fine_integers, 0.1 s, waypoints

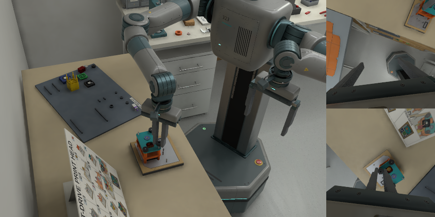R 673 73 114, 1 0 -100, 29 -96 1, 19. L 454 347 251, 0 0 -100, 0 -100 0, 128. Base. Camera 1342 647 1043, -58 -49 -66, -67 74 4
67283,7290,11372,31038,4622,218,1935,45363,34723,25068,31415,21,-43,12800,0,0,0

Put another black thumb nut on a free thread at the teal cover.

67405,7306,11077,31071,4403,239,0,45383,34711,25065,31424,23,-28,12800,1,44,2
